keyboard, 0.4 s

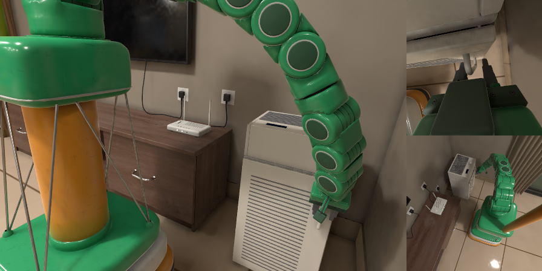R 391 456 614, 22 87 44, 88 2 -48, 37. Camera 855, 1 34 94, 100 -4 0

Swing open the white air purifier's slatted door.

> d2 f4 w3
